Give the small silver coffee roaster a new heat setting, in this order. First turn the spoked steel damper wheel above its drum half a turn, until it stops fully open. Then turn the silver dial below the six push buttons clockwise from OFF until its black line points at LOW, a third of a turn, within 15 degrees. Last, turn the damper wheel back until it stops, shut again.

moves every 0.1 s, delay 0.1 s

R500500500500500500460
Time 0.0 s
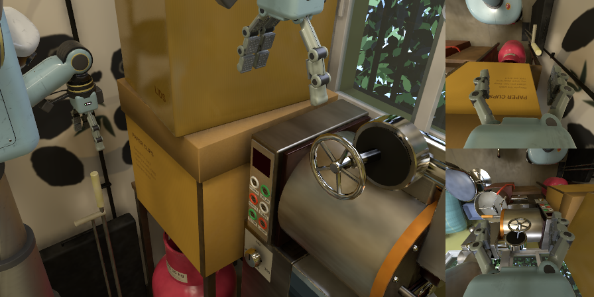C534 R518564381500600501443499582104e472470328 L413656493499600500443499582104e352624449

R501503500501495499460
R503507499503486497460 L499500499501500499500
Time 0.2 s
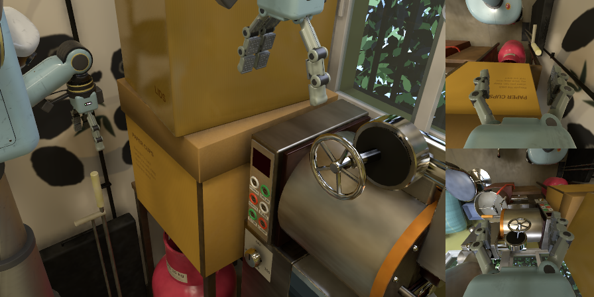C534 R518564381500600501443499582099e472470328 L413656493499600500443499582104e352624449

R505512499504475494460 L498500499501500498500
R508516498504467491460 L498500498501500498500
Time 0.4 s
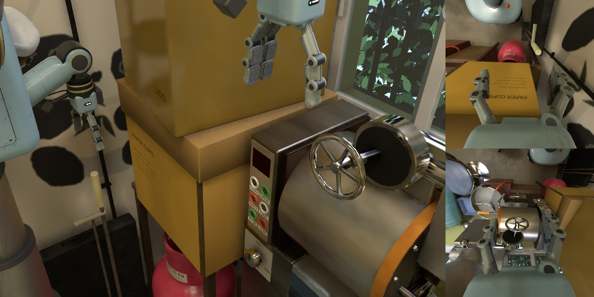C534 R519566381503600504433499574073e473472325 L413656493500600501443499582104e351624449

R508518500503463489460 L498500498501500498500
R508518501502461487473 L498500499
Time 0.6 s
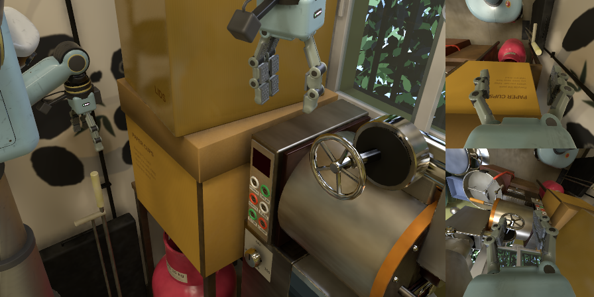C534 R521569381508599508417503555044e475475321 L412656492501600501443500582104e350624449

R508517502500461486500 L497501499501500499500
R507517502498461486500 L497501498502500498500
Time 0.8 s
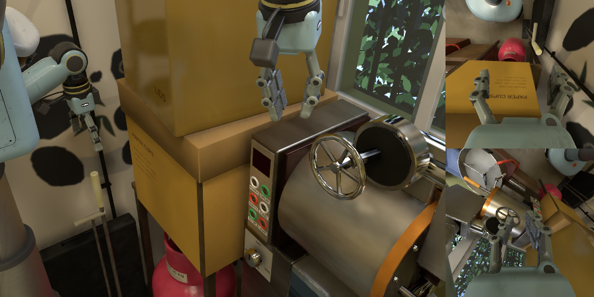C534 R523573381515598512405511530025e477480315 L412656492502600502443500582104e349624448

R506516502496462485500 L496501497
R506516502495462484500 L496500497501500498500
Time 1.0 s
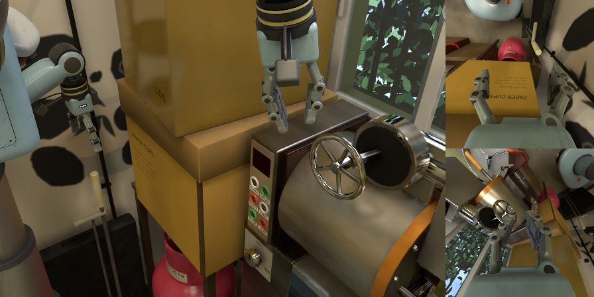C534 R524576382521597516402521503025e479485311 L411657491504600503443499582104e347624447

R507516502493462484500 L494500497501500499500
R507517502492463483500 L493500496501500499500
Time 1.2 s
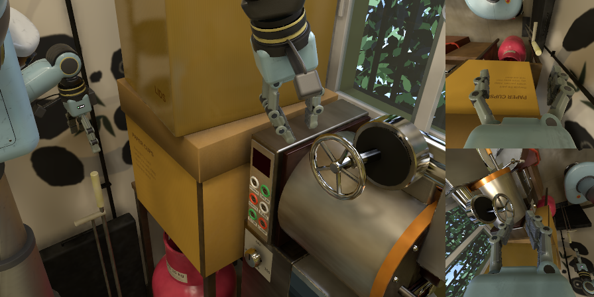C534 R525580382528594519408532476025e481491307 L410657491505600504443500582104e346623446

R507517503490464482500 L492500495
R508517503490465481500 L491500493500500500500
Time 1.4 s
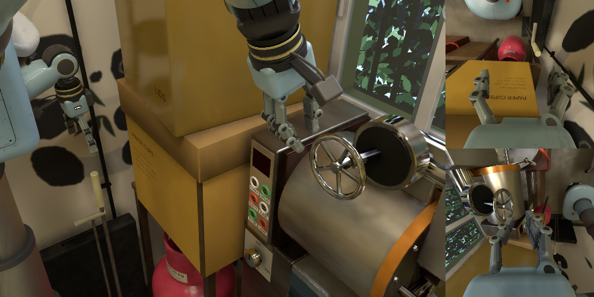C534 R527583383534592522422540452025e483497303 L409657490505600505443499582104e344623444

R508516503488466480500 L490500493499500501500
R508517504488466479500 L490500493
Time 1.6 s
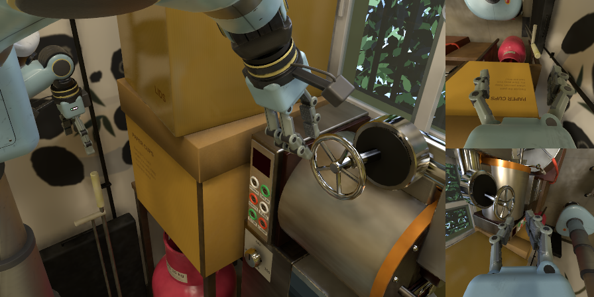C534 R528587384541588524443545431025e485503301 L407657489505600504443499582104e342622443

R509518505487467478500 L491499494499500501500
R509518506487469476500 L491499494
